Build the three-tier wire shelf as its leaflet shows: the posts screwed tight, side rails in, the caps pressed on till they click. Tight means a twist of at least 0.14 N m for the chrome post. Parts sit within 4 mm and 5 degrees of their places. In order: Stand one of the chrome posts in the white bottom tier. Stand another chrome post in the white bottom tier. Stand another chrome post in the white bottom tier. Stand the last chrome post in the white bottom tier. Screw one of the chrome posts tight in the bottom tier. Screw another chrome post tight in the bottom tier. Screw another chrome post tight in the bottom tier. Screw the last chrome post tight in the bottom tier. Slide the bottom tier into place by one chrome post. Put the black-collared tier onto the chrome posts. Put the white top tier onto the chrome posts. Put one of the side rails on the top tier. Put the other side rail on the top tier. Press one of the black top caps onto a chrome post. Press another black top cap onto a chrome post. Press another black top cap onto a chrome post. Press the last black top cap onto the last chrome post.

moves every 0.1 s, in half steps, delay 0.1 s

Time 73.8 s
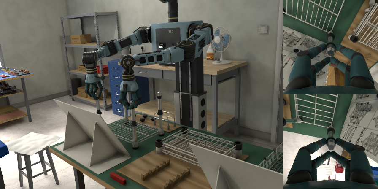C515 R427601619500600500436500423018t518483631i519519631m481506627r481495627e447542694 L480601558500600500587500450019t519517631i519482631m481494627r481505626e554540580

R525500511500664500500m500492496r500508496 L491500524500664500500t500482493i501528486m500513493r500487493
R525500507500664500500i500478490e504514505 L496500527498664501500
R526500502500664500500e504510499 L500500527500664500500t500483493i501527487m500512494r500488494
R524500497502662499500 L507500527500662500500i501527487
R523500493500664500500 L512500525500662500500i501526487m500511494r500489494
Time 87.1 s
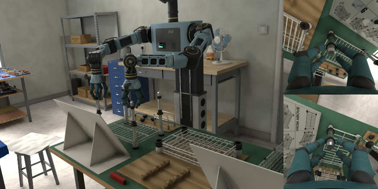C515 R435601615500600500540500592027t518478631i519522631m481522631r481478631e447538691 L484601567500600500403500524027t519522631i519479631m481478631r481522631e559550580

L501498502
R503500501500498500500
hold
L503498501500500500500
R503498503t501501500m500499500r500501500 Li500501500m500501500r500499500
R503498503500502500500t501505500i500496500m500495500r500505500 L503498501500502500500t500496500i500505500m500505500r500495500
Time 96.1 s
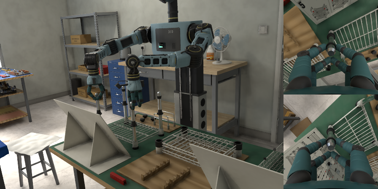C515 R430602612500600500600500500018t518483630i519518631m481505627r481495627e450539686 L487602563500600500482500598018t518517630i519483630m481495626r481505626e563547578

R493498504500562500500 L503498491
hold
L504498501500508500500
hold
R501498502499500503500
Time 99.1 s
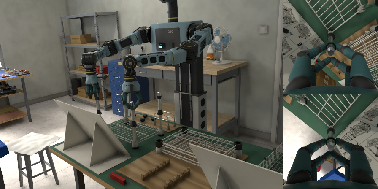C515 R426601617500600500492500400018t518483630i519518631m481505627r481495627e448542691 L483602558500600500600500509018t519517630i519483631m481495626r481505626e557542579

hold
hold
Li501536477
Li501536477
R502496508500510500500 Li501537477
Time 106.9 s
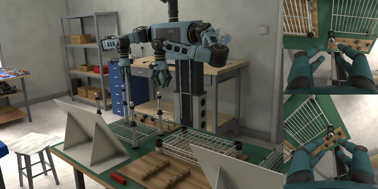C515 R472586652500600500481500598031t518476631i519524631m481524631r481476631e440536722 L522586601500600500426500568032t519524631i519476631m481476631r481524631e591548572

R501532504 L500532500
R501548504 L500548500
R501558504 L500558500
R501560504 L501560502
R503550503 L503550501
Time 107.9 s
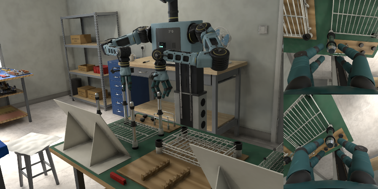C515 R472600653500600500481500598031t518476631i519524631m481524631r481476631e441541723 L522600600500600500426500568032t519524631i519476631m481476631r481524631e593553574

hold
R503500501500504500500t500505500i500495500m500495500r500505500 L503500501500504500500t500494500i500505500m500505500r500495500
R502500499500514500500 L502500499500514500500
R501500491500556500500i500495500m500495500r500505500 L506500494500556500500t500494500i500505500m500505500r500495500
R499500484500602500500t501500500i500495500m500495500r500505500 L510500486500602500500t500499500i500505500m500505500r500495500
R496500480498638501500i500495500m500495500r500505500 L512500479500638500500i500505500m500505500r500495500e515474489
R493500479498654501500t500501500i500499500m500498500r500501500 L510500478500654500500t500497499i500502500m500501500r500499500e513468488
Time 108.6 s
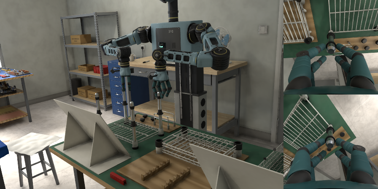C515 R472600651500600500504500600023t518479631i519519631m481519631r481481631e442542721 L523600600500600500444500583023t519520632i519481631m481481631r481519631e594552573

R490500480498660501500t500512496i500485494m500485494r500514494 L503500476500660500500t500487495i500515494m500514494r500486494
R484500482500662500500t500522491i500472485m500473485r500527485e503512489 L497498476500662500500t500478491i500527486m500526487r500475487
R479500488500662500500t500527487i500464478m500467479r500534479 L491498478500662500500t500476489i500533481m500530483r500471483
R477498495500664500500t500524488i500466480m500477485r500523485 L486498481501662502500t499479491i500532483m500519489r500481489
R475498502500664500500t500524489m500479487r500522487 L481498487501664502500i500530484m500516491r500484491
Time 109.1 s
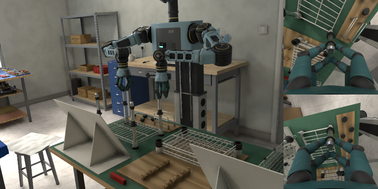C515 R470600648500600500584500554018t519481630i519516631m481505627r481494626e442545719 L523600595500600500536500593019t519517631i519482631m481494627r481506626e596547571

R475498508500664500500i500467481r500521487 L479498492500664500500t500481492i500529485m500515492r500485492e479484494
R477498514500662500500t500523490m500480487r500520488 L476498497498664501500i500528486m500513492r500487493e473484494
R480498517500662500500 L478498503498664501500t500482493i500527487m500513493r500487494e471484495
R484498522500662500500t500522490i500468482m500480488 L478498509498664501500t500483493i500526488m500512494r500488494
R489498525501662502500m500481488r500519488 L479498513500664500500t500484494m500511494
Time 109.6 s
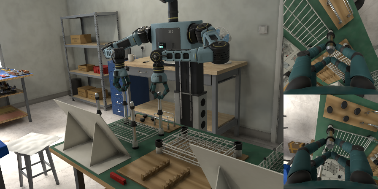C515 R464600648500600500579500439018t518482630i519516631m481505627r481495626e443548722 L519601592500600500600500498018t519517631i519482631m481495627r481506627e592544570

R494498527501662502500 L483498518500662500500i500525488r500489494
R499498530501664502500e506508525 L486498521500662500500i500525489m500510495r500490495
R505500528500664500500e506508525 L491498524500662500500t500485494i500524489
R510500526500662500500 L496498527498664501500t500486495i500524489m500509495r500491495
R516500524500662500500 L502500527498664501500m500509496r500491496
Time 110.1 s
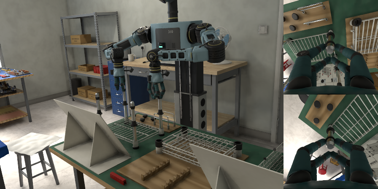C515 R462601653500600500481500402018t518482630i519516631m481505627r481495626e445550727 L514601595499600500543501410019t519516631i519481631m481494627r481506627e587542570

R521500521500662500500 L508500527498664501500t500487496i500523490m500508496r500492496e489484497
R524500516500664500500 L516500524497664499500
R528500510500664500500 L521500521499664498500t500488495i500523490r500493496
R528500504500664500500 L526500515499664498500t500489496i500521491m500507497r500494497
R529500497500662500500 L528500510500662500500m500505497
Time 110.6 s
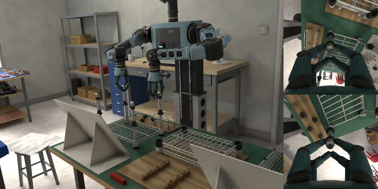C515 R466601656500600499403500474018t518482630i519516631m481505627r481495626e447554730 L515601600499600500438499422019t519516631i519481631m481494627r481506627e585539569

R527500492500662500500e515532483 L530500503500662500500t500490496i500520492m500505498r500495498
R523500486500654500500e514532479 L529500499498654501500
R515500489500614500500 L522500497498614501500t500489496i500519492
R506500494500566500500 L511500496498566501500t500488496i500520491m500506497r500494497
R501500497500528500500 L505500496t500487495i500521490m500507496r500493496
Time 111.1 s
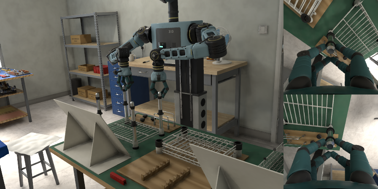C515 R471601655500600500429500570018t518482630i519516631m481505627r481495626e450560727 L520601602499600500401499515019t519517631i519482631m481494627r481506627e588537569

hold
hold
Lt500486495i500522490m500508496r500492496
Lt500485495i500523490m500509496r500491496
R501500502 L501500502500500500500
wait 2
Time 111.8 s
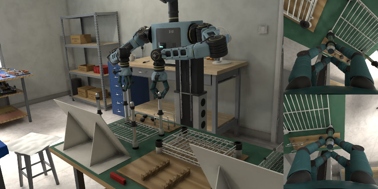C515 R471601655500600500438500579018t518482630i519516631m481505627r481495626e450561727 L520601602499600500404499527019t519517631i519482631m481494627r481506627e589537569

hold
L501500502500500500500
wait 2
Rm500482488r500518488 Lm500508496r500492496
Rt500515494i500477489m500488492r500512492 Lt500490497i500517494m500506497r500495497
R499500503500496500500t500505499i500493498m500498498r500502498 L500500500500494500500t500497499i500505498m500501499r500499499
R495500504500482500500t500499500i500501500m500504500r500496500 L497500499499480498500t500501500i500499500m500497500r500503500
R490500507500440500500t500497500i500504500m500506501r500494501 L489500499499438498500t500503500i500497500m500495500r500505500
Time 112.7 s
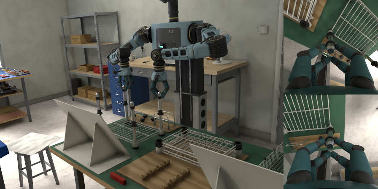C515 R471601655500600500437500578019t518481630i519517631m481506626r481494626e450561727 L520601602499600500403499526020t519518631i519481631m481494627r481507627e589537569

R485500511500394500500 L483500499500394500500t500505500i500496500m500494501r500506501
R481500512500360500500 L478500497500360500500i500496500
R478498511502344499500m500501500r500499500 L477498495500344500500t500502500r500502501
R477498505500340500500 L481498492500338500500i500501500m500494502r500506502e485514505
R477498501500338500500m500499500r500501500 L483498486500338500500t500499500i500501500m500492502r500507502e489510504
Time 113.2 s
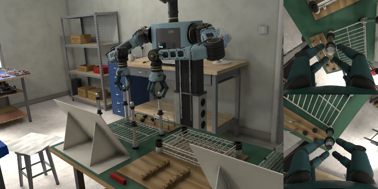C515 R468601656500600500401500512026t518477630i519520631m481511627r481489627e448557729 L516601601500600500412500452030t519523631i519477631m481488628r481512628e586539569

R477498493500338500500 L488498481500338500500r500508503e497512503
R479498488500338500500m500499500r500501500 L491498478500338500500m500495502e501512502
R482498483500338500500m500499500r500501500 L497498476500336500500m500497501r500504501e507512502
R488498481500336500500t500502500i500501500m500507502r500494502 L503500476500336500500m500498501e511508501
R493498477500336500500t500501501m500508503r500492503 L509500476500338500500e517510501
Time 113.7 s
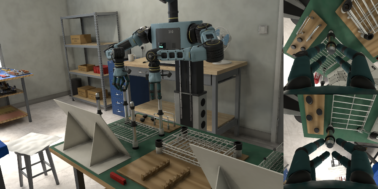C515 R463601654500600500444500417026t518478630i519520631m481510627r481490627e445552729 L514601597500600500505500400028t519522631i519478631m481480631r481521631e585542570

R499498477500336500500m500509503r500491503 L514500479500338500500
R505498475500338500500m500507502r500493502 L519498481500338500500m500499500
R510498478500338500500t501499500 L523498486500338500500
R514498479501338502500m500503501r500497501e493484471 L525498492500338500500
R518498484499338503500e493482473 L528500495500338500500
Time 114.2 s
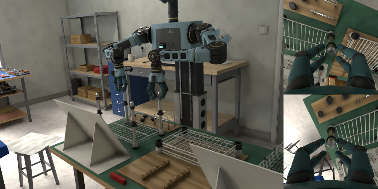C515 R463601649500600500550500413027t518479631i519522631m481520630r481480630e444549724 L517601593500600500592500460028t519522631i519478631m481479631r481522631e590544570

R524498488500336500500 L528500502500336500500
R527498493500336500500i500499500 L528500508500336500500
R527498498500336500500 L523498514500336500500e518510505
R527498504500338500500 L521498519500338500500
R524500509500338500500 L516498522500338500500
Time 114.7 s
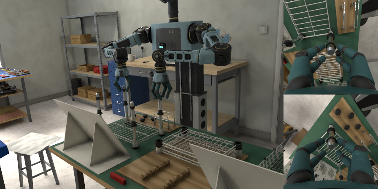C515 R467600647500600500600500507028t519478631i519522631m481521631r481479631e443546720 L522600593500600500576500564028t519522631i519478631m481478631r481522631e595547571

R523500514500338500500 L512500525500338500500
R519498519500338500500 L507500527500338500500
R516498522500338500500 L500500527500338500500e490526509
R510498526500338500500 L496498527500338500500e484524509
R508500525500348500500 L491498524500348500500e482526510
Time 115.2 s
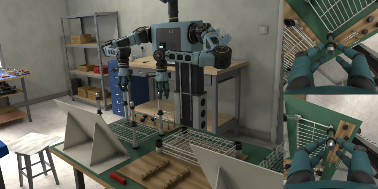C515 R471600650500600500539500592027t519478631i519522631m481521631r481479631e442544720 L523601598500600500477500597028t519522631i519478631m481478631r481522631e596550573

R504500520500392500500 L493498517500390500500e485518507
R502500512500438500500r500499500
hold
hold
hold
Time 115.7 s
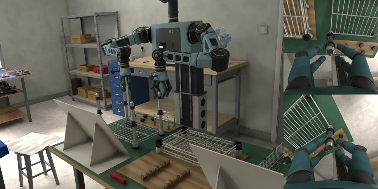C515 R472600653500600500480500598027t519478631i519522631m481521631r481478631e441541723 L522600600500600500427500568028t519522631i519478631m481478631r481522631e593554574

hold
R503498501500502500500t500501500m500499500r500501500 Lt500498500i500502500m500501500
R503498501500506500500t500505500i500495500m500495500r500504500 L503500501500504500500t500494500i500505500m500505500r500496500
R502498499500516500500 L504500499500514500500i500505500
R501500491500556500500t499500500r500504500 L506500494500556500500t500494500i500501500m500505500r500496500
R500500485500602500500i500495500m500496500r500504500 L511500488500602500500t500500499m500505500r500496500
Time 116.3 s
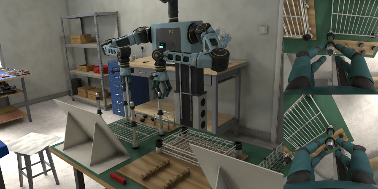C515 R472600653500600500483500599022t519480631i519519631m481518631r481481631e441541723 L522600600500600500428500569022t519518632i519480632m481481631r481519631e594554574

R496500480500638500500t500502499i500499500m500499500r500502500e504514480 L511500482500638500500t500498499i500502499m500501500r500498500
R493500477500654500500t500512496i500485494m500486494r500513495e504514480 L510500478500654500500t500489496i500517494m500512495r500488496
R489500478500660500500t500521492i500472486m500474486r500526487e503512484 L505500475500660500500t500481492i500529487m500523488r500477489
R486500481500662500500t500526488i500463477m500466479r500533479 L498500475500662500500t500478490i500535482m500528484r500472485
R483498485500662500500t500522489i500464478m500477485r500524485 L493498477500662500500t500480491i500532484m500518490r500482490
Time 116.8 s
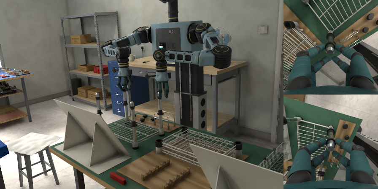C515 R470601649500600500562500578018t518483630i519517631m481506627r481492627e442544720 L523601597500600500504500600020t519516631i519480631m481493628r481508628e596550572

R479498488498662501500t500521491i500465481m500480488r500521488 L487498479500664500500t500482492i500529486m500513493r500486493
R477500493499662503500t500519492i500468483m500482490r500518490 L482498483500664500500t500483493i500527488m500511494r500488494e485482492
R477500499499664503500t500518493i500469484m500484491r500517491 L479500486500664500500t500484494i500526489m500510495r500490495e479480492
R477500505500664500500t500517493i500471485m500485492r500516491 L477500493500662500500t500485494i500525489
R478500511500664500500t500516493i500472486m500486492r500515492 L476500497500662500500i500524490m500509496r500491496
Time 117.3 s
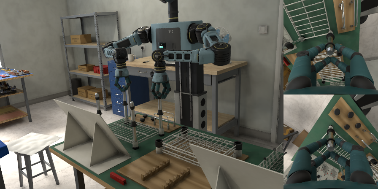C515 R466601648500600500598500479017t519484630i519517631m481504627r481494627e443547720 L521601593500600500591500541019t519516631i519481631m481495626r481506627e594546571

R482500516500662500500t500516494i500474487m500487493r500513493 L476500503500664500500m500508496r500492496
R485500519500662500500t500515494i500475488m500488494r500512494e503508524 L478500509500664500500t499486495i500523491m500508497
R491500524499662503500m500489494 L480500515500664500500m500507497r500493496
R494500527501664502500t500514495i500476489r500511494 L483500520500662500500t499487495i500522491
R498500528501664502500m500490494 L488500523500662500500e478484497
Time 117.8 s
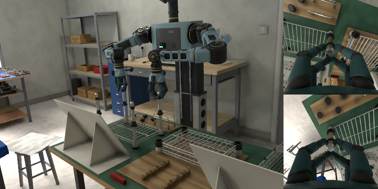C515 R463601650500600500525500403017t519484630i519517631m481505627r481494627e444549724 L516601593500600500577500436019t519516631i519481631m481495627r481506627e589544570

R505500530500664500500t500513495i500476489m500490495 L492500528498662501500
R509500529500662500500r500510495 L498500528498664501500m500506497r500494497
R515500527500662500500i500477490 L505500530498664501500
R520500523500662500500 L511500528500664500500
R523500520500664500500e512520505 L517500526500662500500
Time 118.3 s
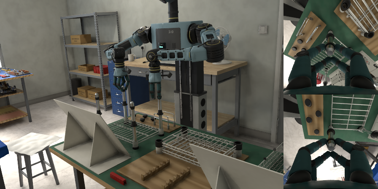C515 R464601654500600500424500435017t519484630i519518631m481505627r481494627e446553729 L514601597500600500477500403019t518516631i519480631m481495627r481507627e585541570

R523502514500664500500 L521500521500662500500
R526502509502664499500 L524500517500662500500
R525502500502662499500 L526500510498662501500e515482495
R524502497502654499500 L527500506498654501500e517480495
R518502496500614500500i501476489 L521500502500614500500
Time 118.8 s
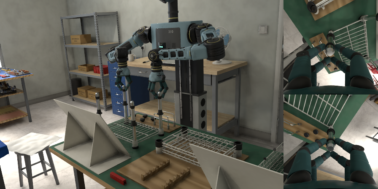C515 R469601655500600499408500539017t519483630i519517631m481505627r481494627e448558729 L517601601500600500403500477019t518516631i519481631m481495627r481507627e587539569

L515500501500566500500
Li500522491m500507496r500492496
R505500503502508499500 L506500500
hold
hold
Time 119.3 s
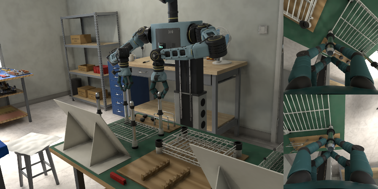C515 R470601654500600499438500578017t519483630i519517631m481505627r481494627e450561727 L520601602499600500404499527019t518516631i519481631m481495627r481507627e589537569

Lt501485495i500523490m500508496
R503498501500500500500
hold
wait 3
Ri501476489
Ri501476489
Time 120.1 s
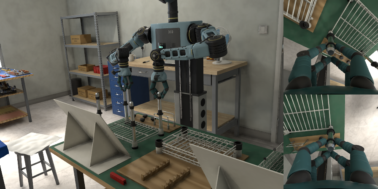C515 R470601654500600500438500579017t519483630i519517631m481505627r481494627e450561727 L520601601499600500404499528019t519517631i519482631m481495627r481507627e589537568

hold
Rt500510497i500483493m500494496r500506496 Lt500489496i500516494m500505497r500495497
R505500503500496500500t500503499i500495498m500499499r500501499 L504500501499494498500t500497499i500505499m500501499r500499499
R504500505500480500500t500499500i500501500m500503500r500497500 L503500501499480498500t500501500i500499500m500497500r500503500
R497502509501438502500t500497500i500503500m500505501r500495501 L494500502500436500500t500503500i500496500m500495500r500505500
R490500514501392502500t500496500i500504500m500506501r500495501 L486500502500392500500t500504500i500495500m500494501r500506501
R483500514500360500500m500504500r500496500 L480500498500358500500r500504501
R478498509500344500500i500502500m500502500r500498500 L479500492500344500500i500499500m500498501
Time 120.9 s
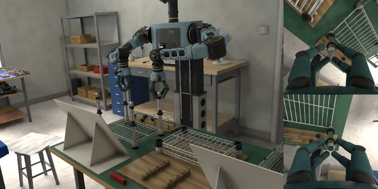C515 R470601656500600500415500552025t519479631i519521631m481510628r481489628e449560728 L518601602500600500400500492028t519522632i519478631m481490627r481512628e588538569

R476500503500340500500t500501500m500507501r500494501 L479500488500338500500m500496501r500504501e487514504
R475500500500338500500t500501500m500509503r500493502 L483498485501338502500t500499500m500493502r500506502e490508503
R477498493500338500500 L488498481501338502500m500492503r500507503
R480498490500338500500m500504502 L491498480501338502500m500493503r500506502
R483498485500338500500r500499501 L497498476500338500500m500495502
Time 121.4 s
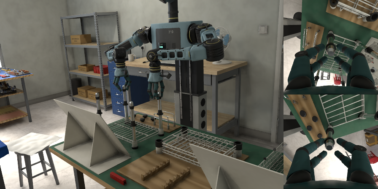C515 R465601656500600500414500449027t519478631i519522631m481518630r481482630e446554730 L515601599500600500461500408028t519522632i519478631m481483630r481518630e585540569

R485498480500336500500e488478481 L503500476500336500500
R490498476500336500500 L507500477500338500500r500502501
R497498476500336500500 L514500477500336500500
R505498475500338500500t499501500 L519500481500338500500m500499500
R512498477500338500500 L523498486500338500500e528510502
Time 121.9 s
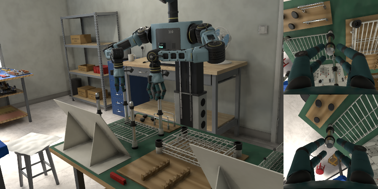C515 R462601652500600500497500400027t519478631i519522631m481519630r481481630e444550726 L515601594500600500557500418028t519522632i519478631m481479631r481522631e588543570

R516498478500338500500 L525498492501338502500e526506502
R517498482500338500500 L528498495500338500500e526506502
R523498486500338500500t501500500r500499500 L528500502500338500500e524508503
R525498492498338501500m500501500r500498500 L527500506500336500500
R527498498498338501500t500499500m500502501 L523500514500336500500
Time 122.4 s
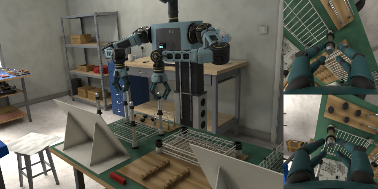C515 R465601647500600500593500463026t518479631i519522631m481519630r481481630e443548721 L520601592500600500597500525028t519522632i519478631m481479631r481522631e593545571

R527500504500336500500t500499500r500498501 L521498519501336502500
R526500510501336502500 L516498524500338500500
R523498514500336500500m500501500e494480500 L512500525500338500500e504518507
R521498519500338500500i500499500e494478506 L507500527500338500500e495518506
R516498522500338500500e493476511 L500500527500338500500
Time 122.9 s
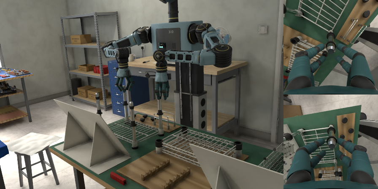C515 R470601648500600500574500567028t519478631i519523631m481521631r481479631e442546719 L523601596500600500521500598028t519522632i519478631m481478631r481522631e596549572

R510500526500338500500 L496498527500338500500
R506500525500348500500i500498499 L491498524500348500500
R504500520500392500500 L493498517500390500500
R502498512500440500500
hold
